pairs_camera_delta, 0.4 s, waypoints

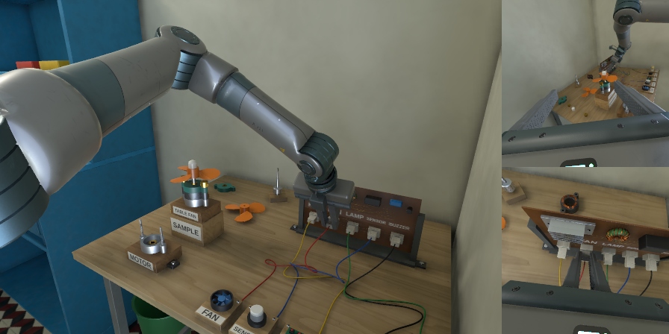R 205 143 774, 29 65 70, 85 16 -51, 17. L -463 -116 816, 97 14 18, 12 35 -93, 128. Base. Camera 463, -1 -94 -33

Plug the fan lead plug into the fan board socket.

R: position x=-1 y=+1 z=-2 rotation rx=-0.1 ry=+0.0 rz=+0.0 grip=+19 | L: position x=+0 y=+0 z=+0 rotation rx=+0.0 ry=+0.0 rz=+0.1 | base forward=+0 left=+0 turn_left=+0.0
